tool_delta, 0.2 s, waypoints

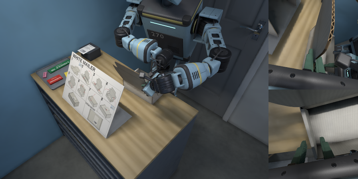R 145 753 778, -1 100 0, -75 0 66, 36. L 44 667 702, -39 65 66, 62 -35 71, 3. Base. Camera 836, -1 71 71, 100 2 0

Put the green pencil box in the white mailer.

R501537478500500500512 L500500500500500500497 B500500500
